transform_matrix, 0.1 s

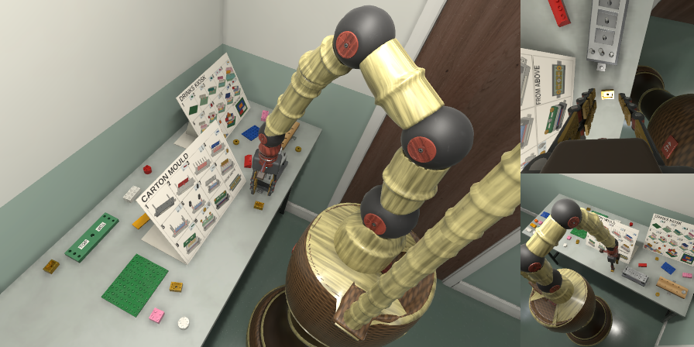R 419 -94 96, 0 -1 -100, -93 -36 1, 48. Base. Camera 98 542 993, 31 -58 -75, -81 -58 11
matrix: 0.358 -0.934 -0.004 0.419 -0.934 -0.358 -0.010 -0.094 0.008 0.007 -1.000 0.096; gripper: 0.048
base: 0.000 0.000 0.000

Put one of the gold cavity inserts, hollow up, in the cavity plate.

matrix: 0.382 -0.924 0.002 0.415 -0.924 -0.382 -0.004 -0.079 0.004 0.000 -1.000 0.060
